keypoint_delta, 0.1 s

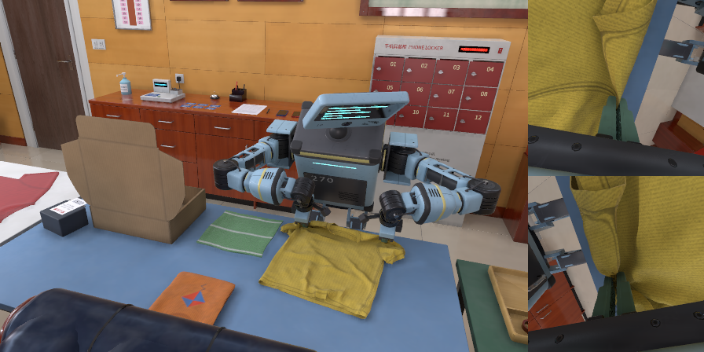R 168 745 1222, 14 88 44, -28 47 -84, 5. L 441 747 1130, 14 89 44, 28 -46 84, 3. Base. Camera 1536, 0 41 91, 100 -1 0

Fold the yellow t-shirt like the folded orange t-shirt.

R500500500501498504498502496 L500500500499502496501498504 B500500500
